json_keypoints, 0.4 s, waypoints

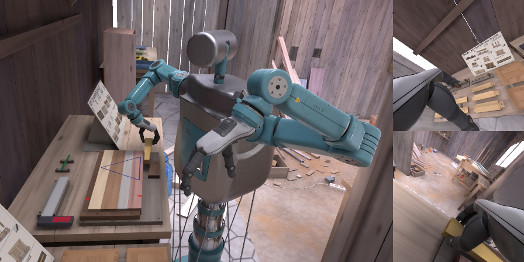R 113 -426 84, -7 -12 -99, -88 47 0, 33, tips 15 22 124, 22 70 126, 4 70 126. L 387 435 445, 0 0 -100, -100 0 0, 96, tips 15 12 123, 21 -106 124, 4 -106 125. Base. Camera 726 848 788, -53 -74 -41, -83 54 9
{"right": {"points": [121.2, -411.3, 202.5, 136.8, -438.5, 83.6, 89.6, -413.4, 83.7], "thumb": [15.3, 22.0, 124.4], "index": [21.7, 70.4, 125.7], "middle": [3.8, 70.4, 125.6]}, "left": {"points": [387.3, 435.2, 564.7, 329.1, 435.0, 444.8, 445.1, 435.0, 444.6], "thumb": [15.1, 12.0, 123.1], "index": [21.2, -105.6, 124.2], "middle": [4.1, -106.2, 125.3]}, "base": [0.0, 0.0, 0.000]}

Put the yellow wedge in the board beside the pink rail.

{"right": {"points": [121.7, -409.7, 167.4, 131.0, -433.1, 48.6, 97.3, -415.1, 48.5], "thumb": [18.2, 50.9, 115.4], "index": [20.7, 50.3, 119.7], "middle": [4.1, 60.1, 122.3]}, "base": [0.0, -0.1, 0.000]}
